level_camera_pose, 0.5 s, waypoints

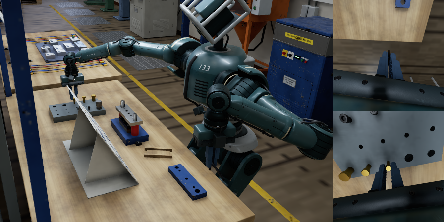R -460 742 1672, 0 100 0, -90 0 -43, 13. L 153 570 847, 0 100 1, 96 0 28, 5. Base. Camera 809, 2 43 90, 100 -4 0
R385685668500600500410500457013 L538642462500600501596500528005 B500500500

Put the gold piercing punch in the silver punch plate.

R390671664500600500410500457000 L538642462500600501596500528000
